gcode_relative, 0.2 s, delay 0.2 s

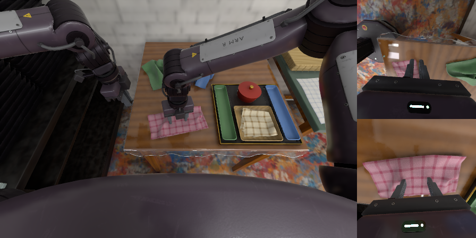R 421 3 724, 0 -1 -100, 22 -98 0, 56. L 453 195 811, 0 -14 -99, 100 -1 0, 13. Base. Head 0 60. Camera 122 1 1250, 50 0 -87, 0 -100 0

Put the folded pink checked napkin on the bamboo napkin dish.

T1 G91 G1 X0.0 Y0.2 Z-2.8
